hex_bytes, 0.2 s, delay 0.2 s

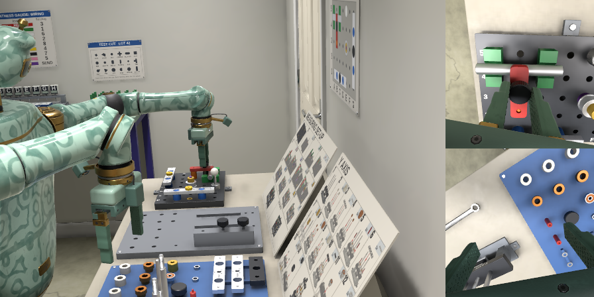R -210 432 947, -1 100 0, 30 0 95, 110. L -93 538 1778, 0 100 0, -22 0 -98, 26. Base. Camera 599, -2 27 96, 100 6 0

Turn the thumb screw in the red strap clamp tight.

8008008008008008000007FF8007FC800800800FFE800800800
